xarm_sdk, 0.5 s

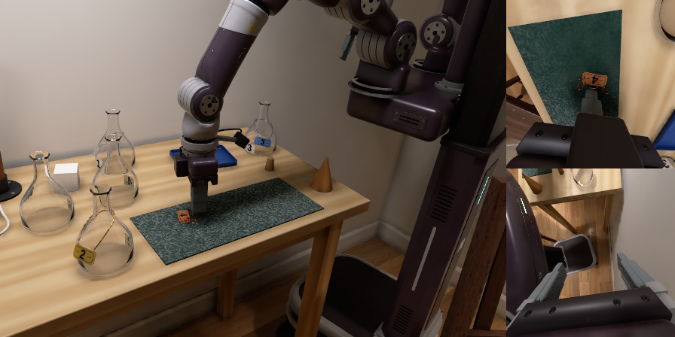R 266 -107 226, 1 42 -91, 99 -12 -5, 94. L 185 621 23, -1 -3 -100, 86 -50 1, 0. Base. Camera -332 1117 477, 55 -70 -45, -75 -65 10
right.set_servo_cartesian([266.0, -106.6, 226.5, -177.0, -24.7, 81.6])
right.set_gripper_position(850)
left.set_servo_cartesian([184.5, 620.8, 23.2, 179.6, 1.6, 59.7])
left.set_gripper_position(0)
base.move(0.0, 0.0, 0.0)

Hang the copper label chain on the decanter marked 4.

right.set_servo_cartesian([266.2, -106.5, 226.4, -177.0, -24.7, 81.6])
left.set_servo_cartesian([184.9, 621.2, 15.4, 179.6, 1.6, 59.7])
base.move(0.1, 0.0, 0.0)
